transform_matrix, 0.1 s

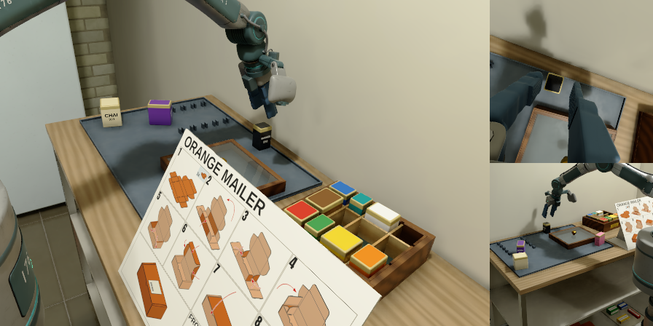R 779 311 134, 37 6 -93, 18 -98 1, 49. Base. Camera 283 -563 565, 38 77 -51, 91 -42 4
matrix: 0.913 0.182 0.365 0.779 0.172 -0.983 0.060 0.311 0.370 0.008 -0.929 0.134; gripper: 0.049
base: 0.000 0.000 0.000

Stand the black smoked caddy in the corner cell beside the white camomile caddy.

matrix: 0.913 0.181 0.367 0.778 0.170 -0.983 0.063 0.327 0.372 0.005 -0.928 0.124
